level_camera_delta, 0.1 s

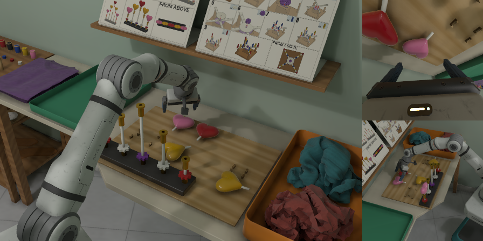R 12 803 1243, -8 87 49, -99 0 -17, 110. Base. Camera 1685, 1 57 82, 100 -2 0

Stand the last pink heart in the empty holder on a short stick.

R517529503495493499500 B500500500
